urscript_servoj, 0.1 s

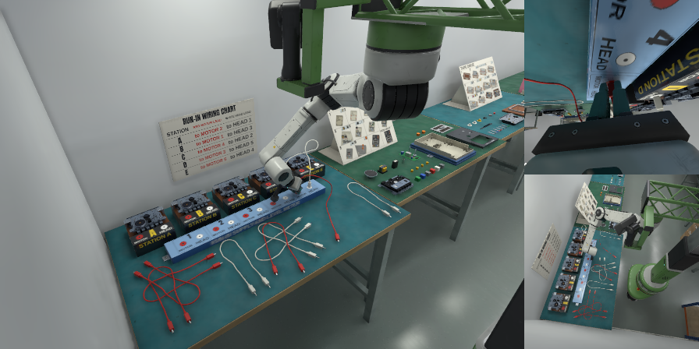R joints 28 78 -135 89 -131 78 -30, 761 -69 54, 26 -58 -77, 91 41 0, 12. Torso joints 536. Base. Camera -83 594 812, 73 -43 -53, -54 -84 -5
servoj([0.4955, 1.3603, -2.3536, 1.5453, -2.2941, 1.3673, -0.5196])
rq_move(222)
set_torso([0.536])
set_base([0.000, 0.000, 0.0000])

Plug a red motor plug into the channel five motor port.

servoj([0.4995, 1.3593, -2.3523, 1.5415, -2.2903, 1.3576, -0.5278])
rq_move(184)
set_base([0.000, 0.000, 0.0005])
